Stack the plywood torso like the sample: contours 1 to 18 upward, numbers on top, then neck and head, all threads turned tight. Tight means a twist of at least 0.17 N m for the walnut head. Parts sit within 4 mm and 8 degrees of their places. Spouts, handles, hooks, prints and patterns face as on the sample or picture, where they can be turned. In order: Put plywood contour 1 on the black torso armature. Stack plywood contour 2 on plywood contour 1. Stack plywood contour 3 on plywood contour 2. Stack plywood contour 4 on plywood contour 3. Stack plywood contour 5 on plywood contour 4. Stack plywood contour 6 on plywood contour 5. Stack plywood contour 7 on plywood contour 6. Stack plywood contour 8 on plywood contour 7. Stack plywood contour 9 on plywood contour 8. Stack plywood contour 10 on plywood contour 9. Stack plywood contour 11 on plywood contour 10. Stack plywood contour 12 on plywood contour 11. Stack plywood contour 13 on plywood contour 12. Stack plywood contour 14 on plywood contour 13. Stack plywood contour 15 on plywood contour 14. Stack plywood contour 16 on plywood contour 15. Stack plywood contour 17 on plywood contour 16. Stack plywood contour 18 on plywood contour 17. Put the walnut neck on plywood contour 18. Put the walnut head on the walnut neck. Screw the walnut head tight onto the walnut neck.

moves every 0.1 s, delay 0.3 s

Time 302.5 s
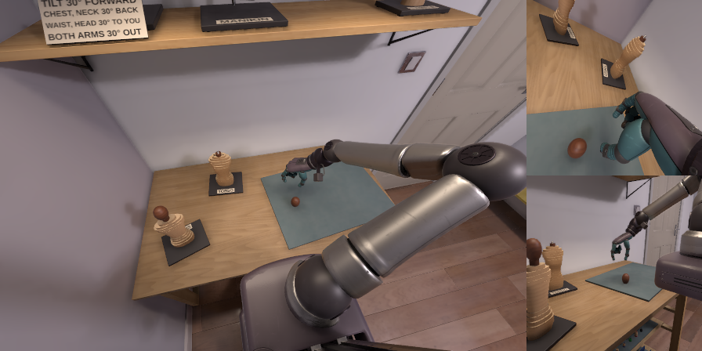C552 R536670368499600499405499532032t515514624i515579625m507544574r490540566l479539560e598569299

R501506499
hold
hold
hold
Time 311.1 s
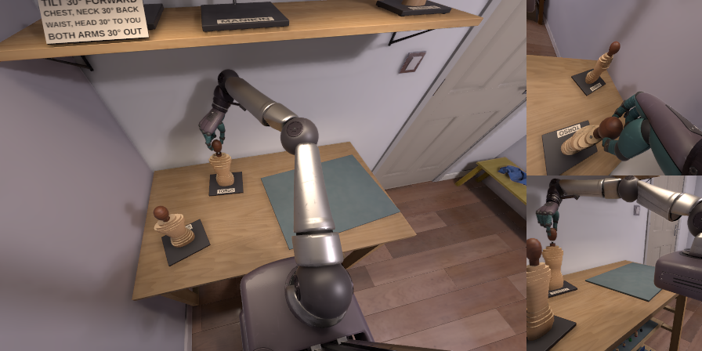C552 R456636391498600499434497425019t516523624i516571625m507545563r490543556l478542551e527588346

R501502499
hold
Rt501519495
hold
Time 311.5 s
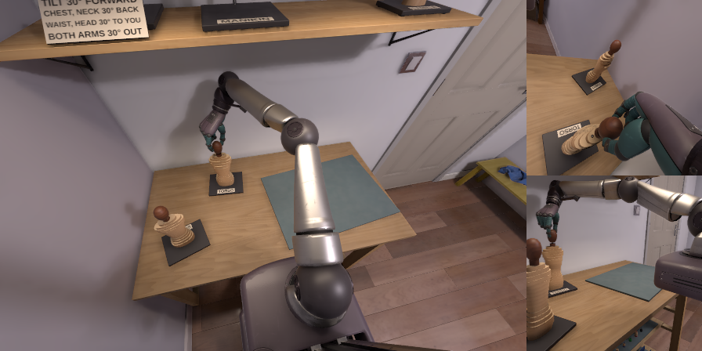C552 R456638391498600499434498425019t516523624i516571625m507545563r490543556l478542551e528588346

hold
R502500499500511500500
R502500499500524500500
R502499499500541500500e550473488
R502499499500554500500
R502499499500562501500
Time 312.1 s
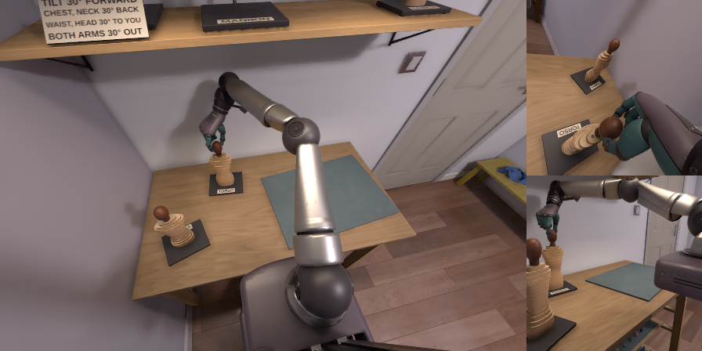C552 R456638391498600499430498428019t515523624i516571625m507545563r490543556l478542551e528588346

R503500498501567501500
R503500498501568501500
R502500498501568501500
R502500498501564501500
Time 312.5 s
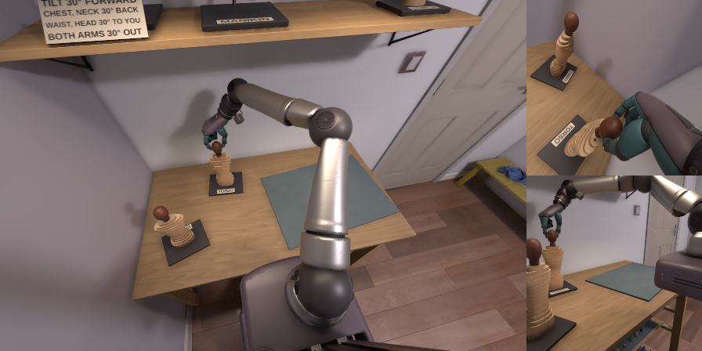C552 R456638391499600500401499487019t515523624i516571625m507545563r490543556l478542551e546572338

R502500498501560501500
R502500498501556501500
R502500498501552501500
R502499498501549501500
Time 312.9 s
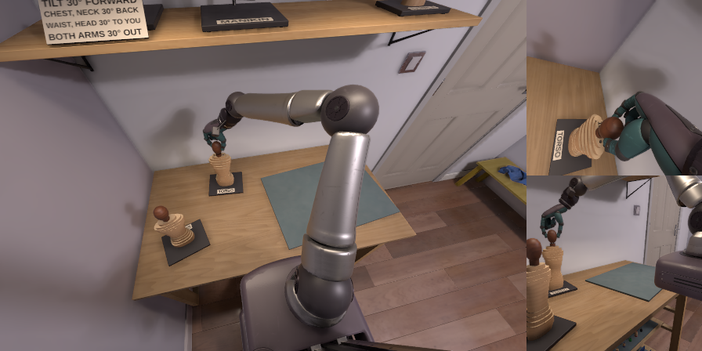C552 R456638391500600501416499555019t514524624i516571625m507545563r490543556l478542551e538551321

R501499499501548500500
R501499499501549500500t504518496
R501498499501551499500
R500499499502556499500e439515477
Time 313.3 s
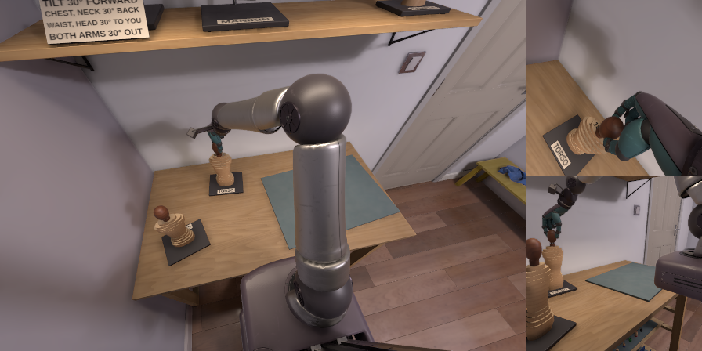C552 R457638391499600501452499588019t514524624i516572625m507545563r490543556l478542551e522543308

R500499499502562498500
R500499499501566498500
R499498499501568498500
R499499499501569498500
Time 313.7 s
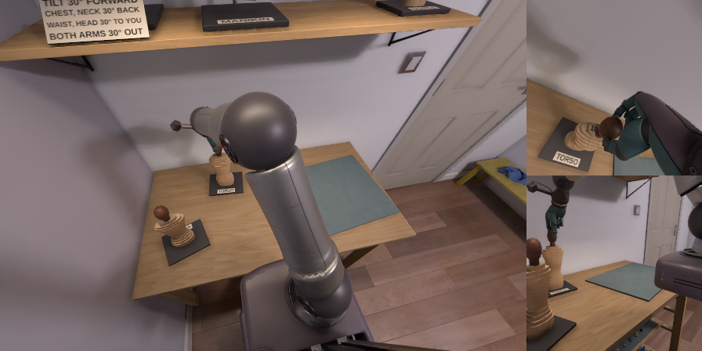C552 R457638391500600501508499600019t516524624i516571625m507545563r490543556l478542551e502544298

R499499498501569498500
R498499498500569499500
R499499498500567499500i501484495
R499499498499559499500
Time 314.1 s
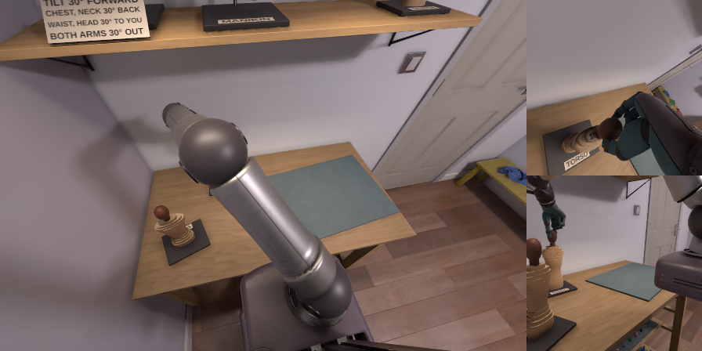C552 R457638392501600501573499568020t515522625i516569625m507545563r490543556l478542551e485555299

R499499498499548499500
R500499498499532499500t505521494i503483495
R500499497
hold
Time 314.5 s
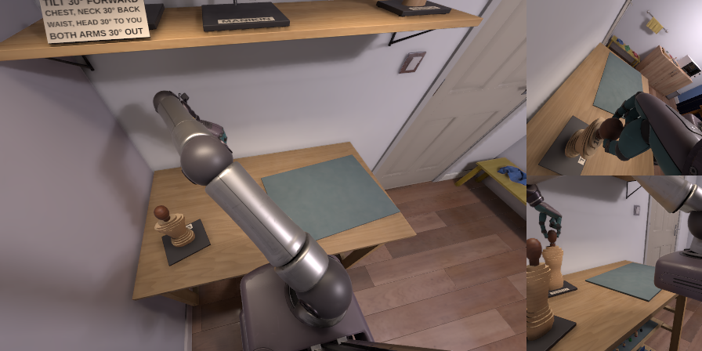C552 R457638391502600500600498504020t514522624i514570625m507545563r490543556l478542551e476573312

hold
hold
hold
Rt502511498i501490498
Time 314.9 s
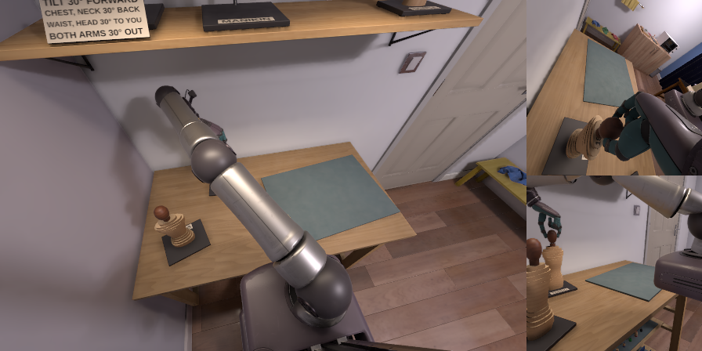C552 R457638391502600500599498483019t515523624i515571625m507545563r490543556l478542551e477583320

Rt500501500i500499500
Rt500498500i500502500
Rt500496500i500504500
Rt500491500i500509500m500499502r500499502l500499501
Rt501489500i500509500m500499506l500498504
Rt500493500i500506500r500498506l501497504
Rm500500506r500499504l501499505
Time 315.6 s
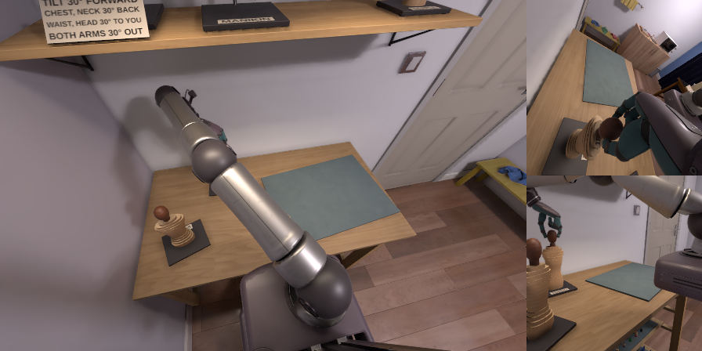C552 R457638391502600499598497483024t514520624i515574625m507545563r490543556l478542551e477583320

Rm499500506
Rt500501500r500500502l500500503
R502498499500497501500m500500503r500500502
R502495500501490502500m500500502l500500502
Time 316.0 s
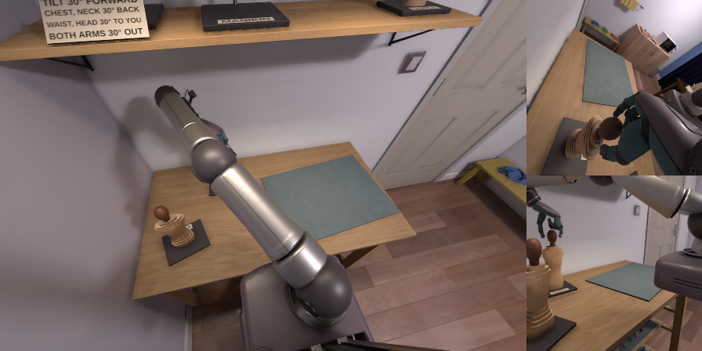C552 R456638391502600499599497483036t515511624i515581625m507544569r490541561l479539555e476583320

R503492500501476503500r500500502
R503492499501458502500r500500502
R502494499501443501500l501500501
R502496498500435500500r500499501
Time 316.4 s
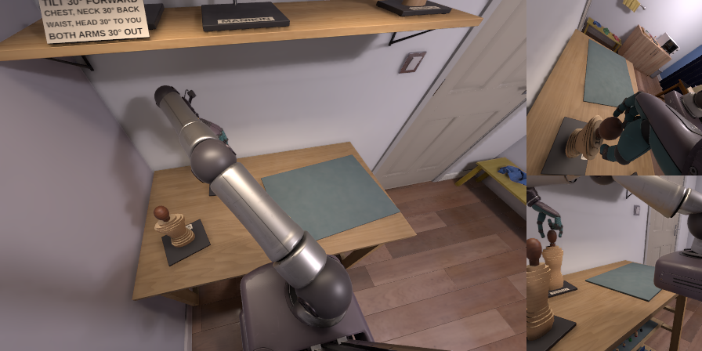C552 R456638391502600499599498486035t515512624i515581625m506544574r490541563l478539558e477582319

R502498498500431499500r500499501e531442459
R501499498500429499500
R500499498501428500500
R500499498501428500500
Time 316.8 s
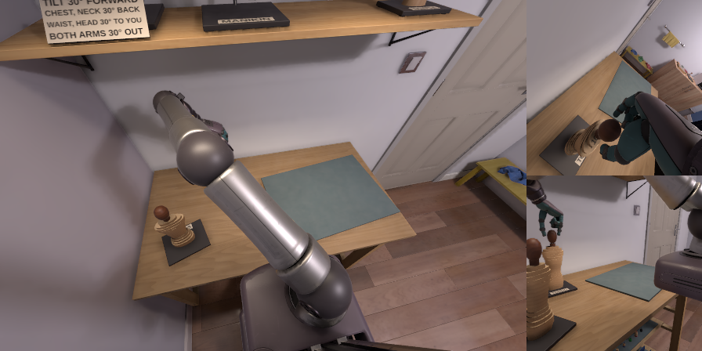C552 R457636392499600500589501546035t515512624i515581625m506544574r490540565l479539560e481560302

R500499497501430500500
R501499498501434500500
R501499498501438501500
R501498499501442501500
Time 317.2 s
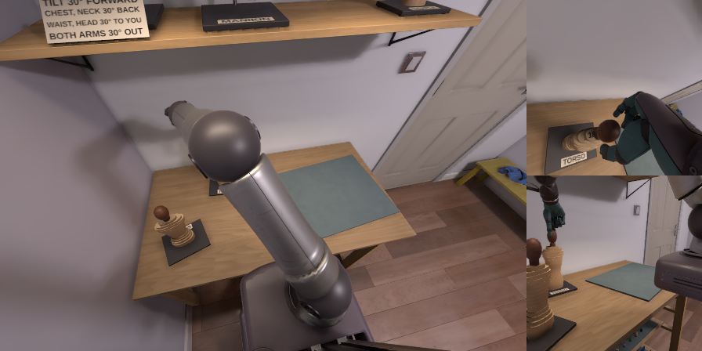C552 R457636392500600499540501592035t515512624i515581625m506544574r490540566l479539560e492549297

R501497500501445501500
R501497501501445501500
R501497501501443502500
R501496501501441502500
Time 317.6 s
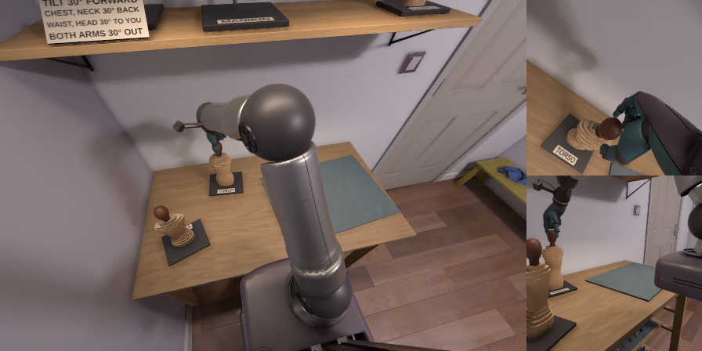C552 R456637391501600498464502593035t515512624i515581625m506544574r490540566l479539560e516543304

R502494501500437503500
R502493501500433503500
R503494502499430503500
R503496502499429503500
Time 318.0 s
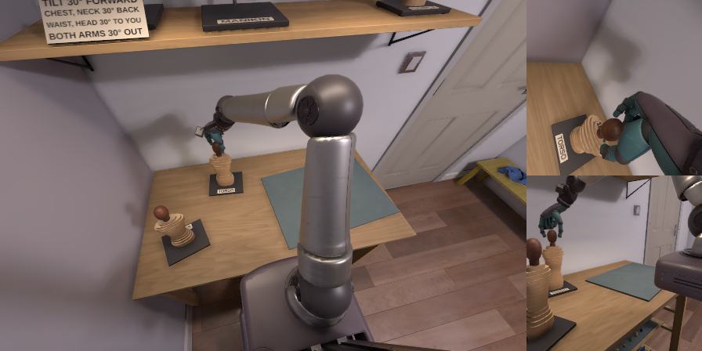C552 R456638390503600500416503554035t515512624i515581625m506544574r490540566l479539560e536551321

R503498501499429502500
R503500500499430501500
R503501499499435501500
R503502499498442500500t500506500i500494500
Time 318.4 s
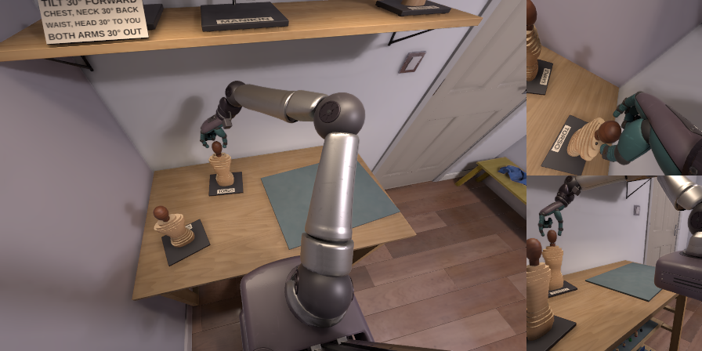C552 R455636391502600501400502492035t515512624i515581625m506544574r490540566l479539560e542566334

R503503498498454500500t500512500i500488500
R503504498498465499500t500501500i500497500
R503503498499478499500t501505499i501495499m500500498r500500499l500500499
R503502498499490499500t501508499i501493499m500500497r500500497l500500497
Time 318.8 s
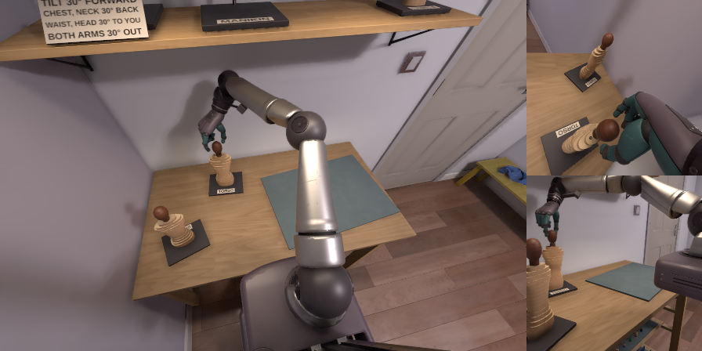C552 R456636391500600502431501428034t515513624i515581625m506544574r490540566l479539560e528583344

R503501498500506499500i501491499m500500497
R502500498500522500500m500500497r500500497
R502500499500539500500t500509499i500494499m500500497r500500497l501500498e556474497
R502500499500553501500t501510499i500493499m500500497l501501498
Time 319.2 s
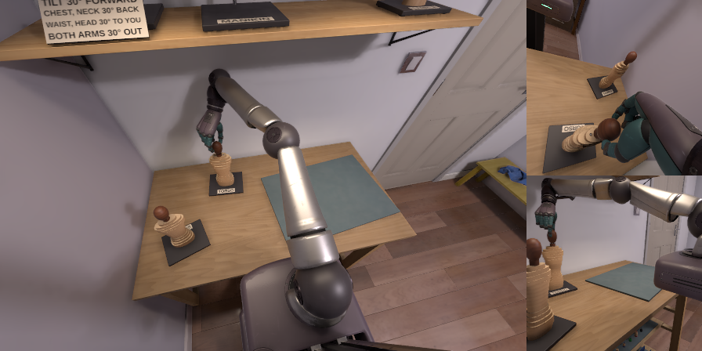C552 R456637391500600500456500410023t515520624i516572625m506544573r490540565l479539559e515591345

R502499499500562501500m500500497r500500497l501501498
R501499499500567501500m500500497r500500497l500500498
R501499499500569502500
R501500499500569502500m500500497r499501498l500500498
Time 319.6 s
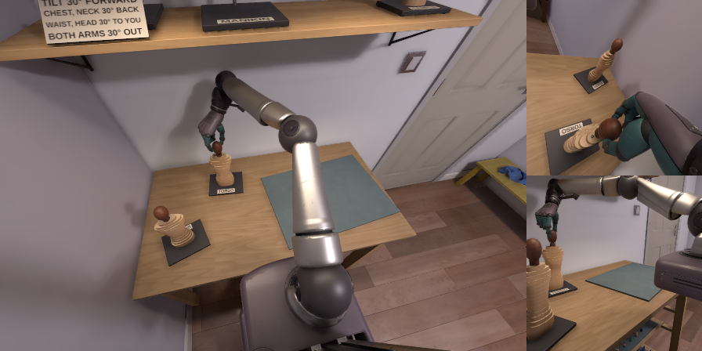C552 R456637391501600501429501430021t514521624i515571625m506544569r491540561l479540556e529584345

R502500499500569502500
R502500499500568501500
R502500499501565501500t503509498m500501498r500501499l500501499
R502500499501561501500
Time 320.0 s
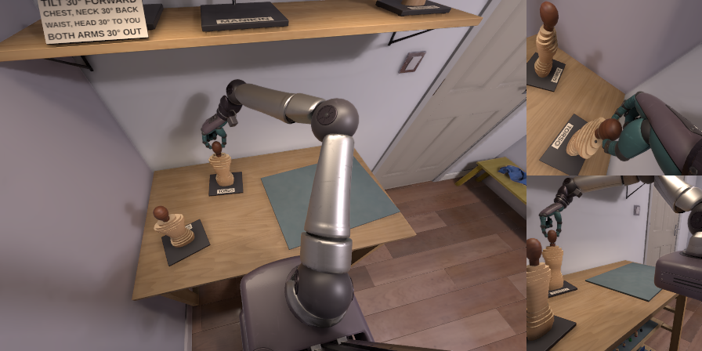C552 R456637391501600500400501505021t514521625i515571625m506544565r490540558l479540553e543561330

R502499500502557501500
R502497500502554501500r500501499l500501499
R502496500502553501500
R502496500502555501500
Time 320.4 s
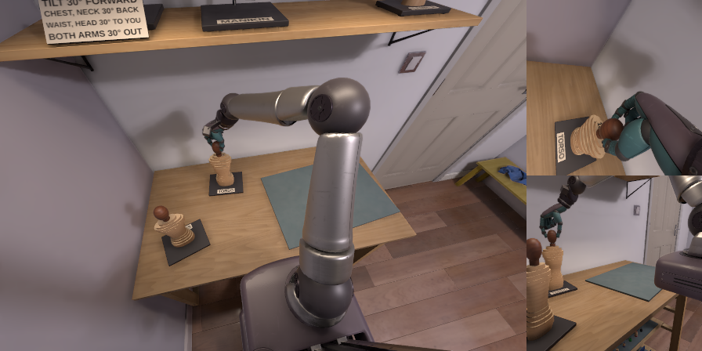C552 R456638391501600499422502562020t514523624i515571625m506544563r490541557l478541552e532548317

R502496500502559500500t501506499r499501499e433508465
R502496500502563499500
R502496500502567499500
R501496499502568499500t499506499i501491498r500501500
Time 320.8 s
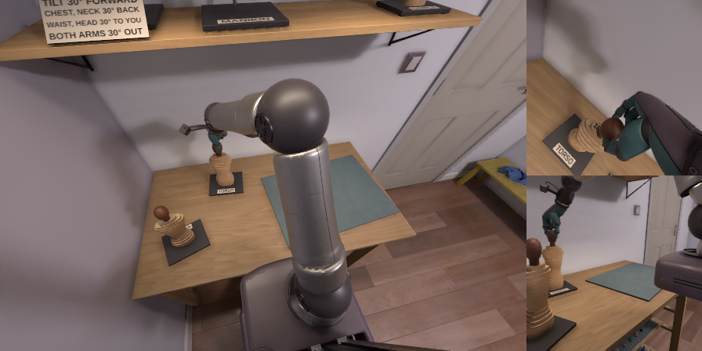C552 R456638391500600498470501595020t516523624i515572625m506545563r490542556l478542551e511543302

R501496499502569499500
R501496498501568499500
R501497498501568499500
R500497498500568499500
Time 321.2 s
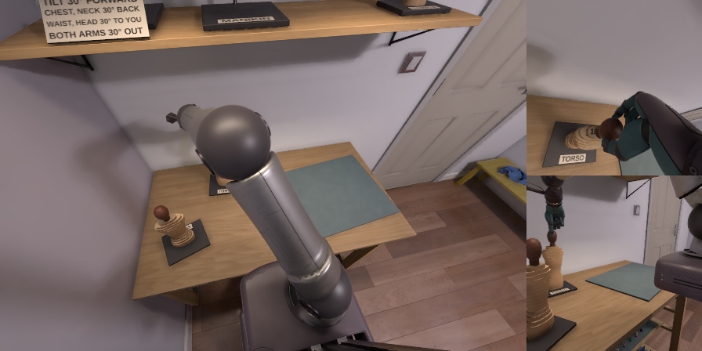C552 R457638391499600499539501592021t517522624i515571625m506545563r490543556l478542551e492549296

R500498497500568500500
R500498497499561500500
R500498497500550501500e505551550
R500497497500534501500
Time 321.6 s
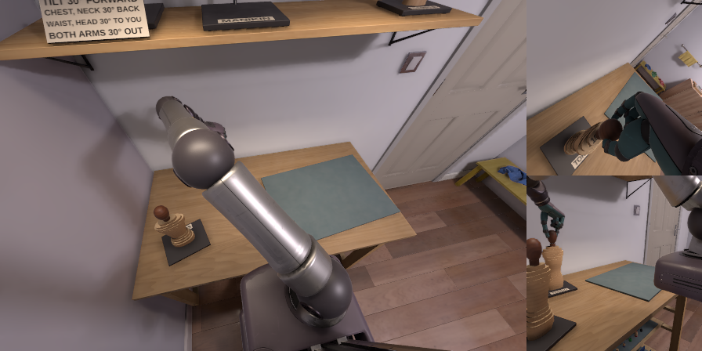C552 R457638392500600501591500540021t515521624i515570625m506545563r490543556l478542551e478564304

R500497497500519501500
hold
hold
hold
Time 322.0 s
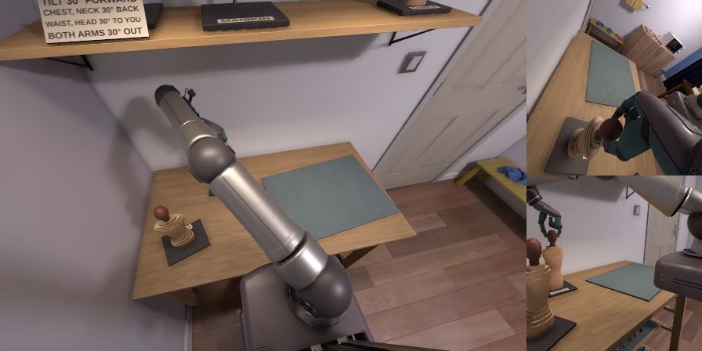C552 R456637391500600501598500479020t515523624i515572625m506545563r490543556l478542551e477582320

R501497498500500501500
hold
hold
Rt500506499i500493499
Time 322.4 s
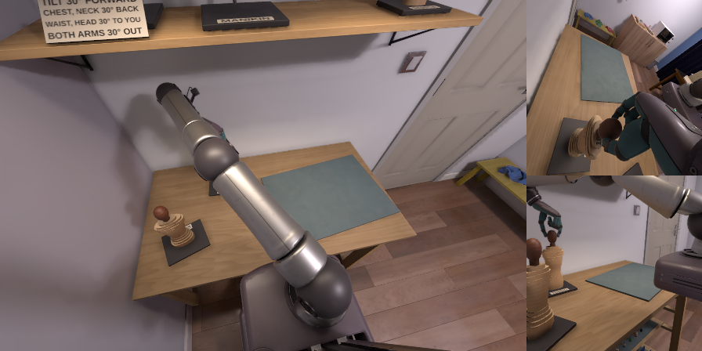C552 R456637391500600501597500475020t516523624i515572625m506545563r490543556l478542551e478583321

Rt500503500i500497500
Rt500499500i500501500
Rt500497500i500502500
Rt500495500i500504500
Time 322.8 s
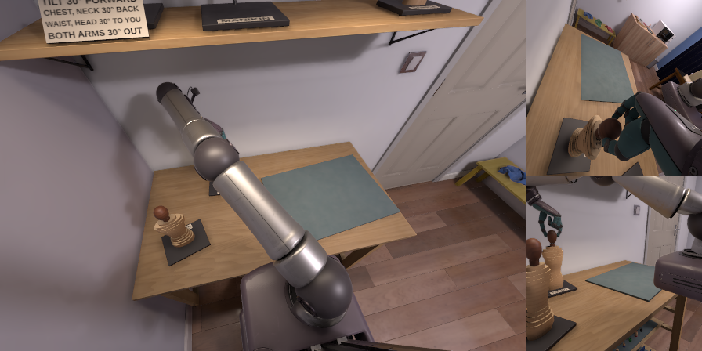C552 R456637391500600502597501474020t516523624i515572625m506545563r490543556l478542551e478583321

Rt500491500i500508500m500499504r500499502l500499501
Ri500508500m500499506r500500504l501498505
Ri500504500m500500506r500499504l500499503
Rm500500506r500497505l501498505
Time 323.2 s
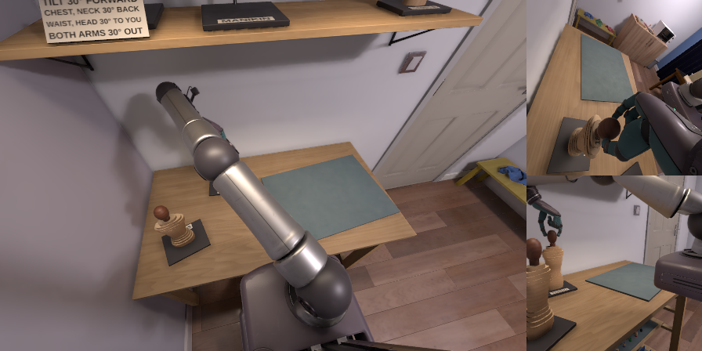C552 R456637391499600501597501475026t516519624i515576625m506545563r490543556l478542551e478583321

Rm500500506r500497504l501499504
Rr500498504l501499504
R502500499499495500500t500499500
R503499499499487499500r500500502
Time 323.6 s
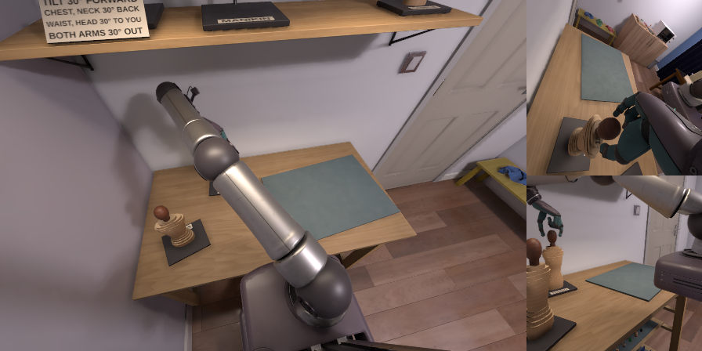C552 R456637391499600501597501475034t516513624i515582626m506544571r490541562l478539556e478583321

R502497500499471499500l500500501
R502496500500453499500r500501501e503450461
R502496499500439500500r500501501e511438452
R502497498500431500500e522435451
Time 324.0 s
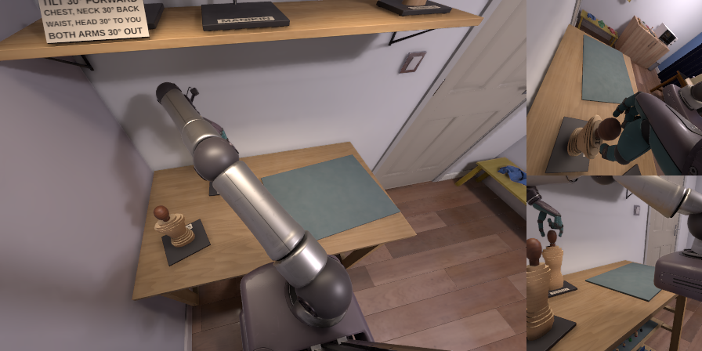C552 R456637391499600501598501480035t516513624i515581626m506544574r490539565l479539559e478581320

R502498498500428499500
R501499498501427499500
R500499498501427500500
R500499497501427500500
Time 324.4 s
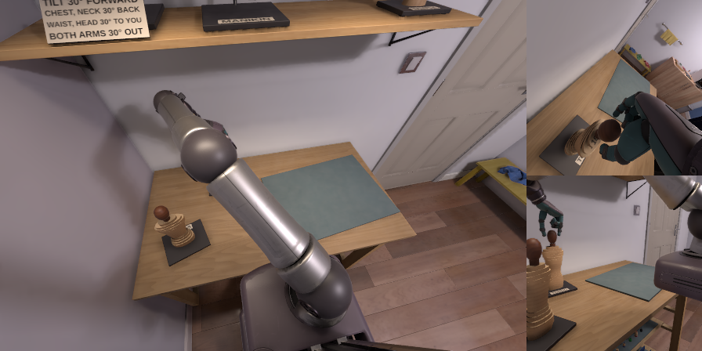C552 R457636392499600500593501536035t516512624i515581626m506544574r490540566l479539560e480564307

R500498497501430500500
R500499498501432500500
R500498498501436501500
R501498500501441501500
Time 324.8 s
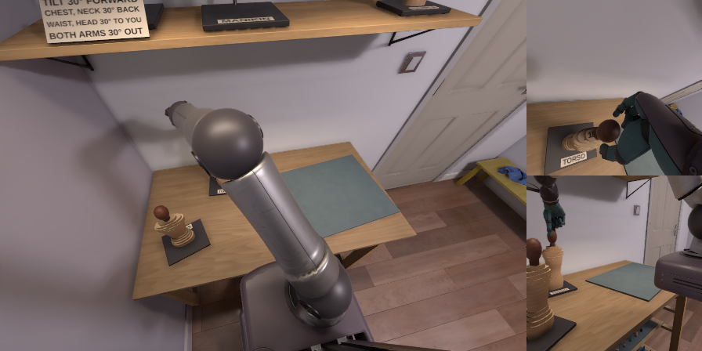C552 R457637392500600499531501595035t516512624i515581626m506544574r490540566l479539560e498546297

R502497500502445502500
R501497500501446502500
R501496501501444502500e576526553
R501495501501441502500e574539559
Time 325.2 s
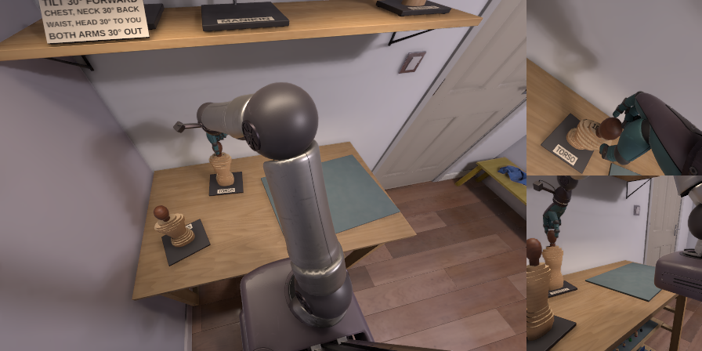C552 R456637391501600498470502595035t516512624i515581626m506544574r490540566l479539560e512543302

R502494502500436502500
R502493502500432503500
R503494502499430503500
R504495501499428503500
